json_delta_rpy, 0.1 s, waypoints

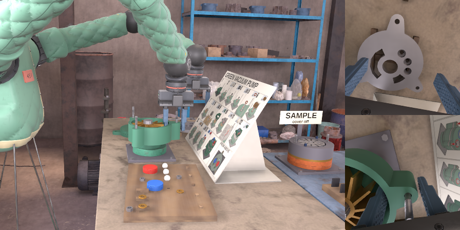R 654 -184 91, -1 0 -100, 100 5 -1, 47. L 767 104 104, 0 0 -100, 100 1 0, 102. Camera 508 -1324 389, 12 97 -22, 99 -11 3

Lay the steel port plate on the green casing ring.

{"right": {"position": {"x": -0.7, "y": -0.4, "z": 30.1}}, "left": {"position": {"x": 0.1, "y": -21.3, "z": -31.8}}}
